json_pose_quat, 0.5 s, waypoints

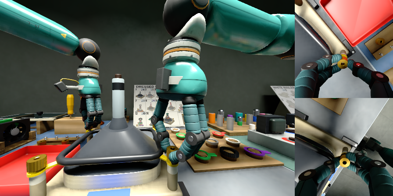R 350 -77 101, 1 8 -100, -87 -49 -5, 10, tips 0 -15 145, 12 12 146, -12 13 146. L 526 139 101, 0 0 -100, 69 72 1, 9, tips 0 14 145, 12 -12 146, -12 -12 146. Base. Head -7 2. Camera 183 -11 197, 99 -12 -4, -12 -99 0
{"right": {"position": [0.350, -0.077, 0.101], "rotation": [0.036, -0.864, 0.502, 0.014], "gripper": 0.010, "thumb": [0.000, -0.015, 0.145], "index": [0.012, 0.012, 0.146], "middle": [-0.012, 0.013, 0.146]}, "left": {"position": [0.526, 0.139, 0.101], "rotation": [0.001, 0.374, 0.927, 0.003], "gripper": 0.009, "thumb": [0.000, 0.014, 0.145], "index": [0.012, -0.012, 0.146], "middle": [-0.012, -0.012, 0.146]}, "base": [0.000, 0.000, 0.000], "head": [-0.121, 0.036]}

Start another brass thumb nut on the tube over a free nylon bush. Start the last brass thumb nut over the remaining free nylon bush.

{"right": {"position": [0.350, -0.078, 0.099], "rotation": [0.040, -0.444, 0.895, -0.005], "gripper": 0.000, "thumb": [0.000, 0.000, 0.138], "index": [0.012, 0.000, 0.141], "middle": [-0.012, 0.000, 0.141]}, "left": {"position": [0.527, 0.137, 0.100], "rotation": [-0.003, 0.823, 0.568, 0.003], "gripper": 0.000, "thumb": [0.000, -0.001, 0.138], "index": [0.012, -0.001, 0.141], "middle": [-0.012, -0.001, 0.142]}, "head": [-0.120, 0.037]}
